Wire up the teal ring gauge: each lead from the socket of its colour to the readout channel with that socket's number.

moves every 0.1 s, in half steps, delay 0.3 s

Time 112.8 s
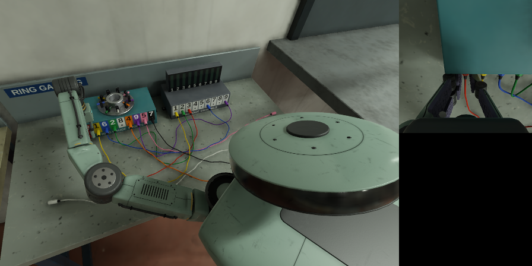C550 R402685397500600499593500538023e447644321

R502480492
R503456481498498499500
R499452450500480500500
R492464417500456500500e508478429
R482484391500436500500e509482410
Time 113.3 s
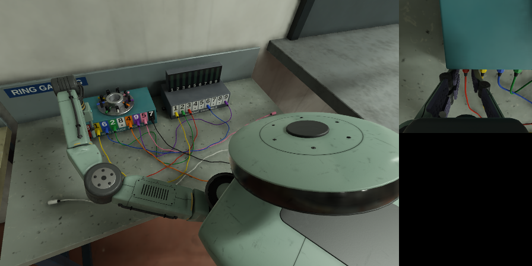C550 R402680395500600499592500538023e448642321

R480498388500428500500e512492409
R481508390500424500500e514498413
R479508390500424500500e519498417
R479508390500424500500e520498423
R479510390500424500500e526496425
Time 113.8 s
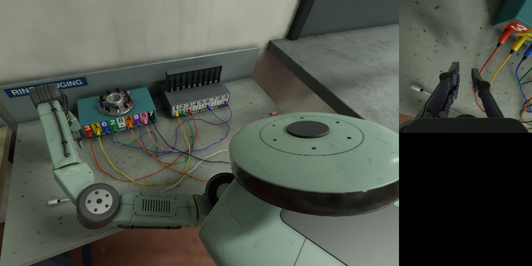C550 R398676368499600499558501582023e450639299

R479516390500424500500e526500430
R481520395500428500500e526504437
R483522412500446500500e522506450
R488522433500468500500e515510463
R492514460500486500500e509506478
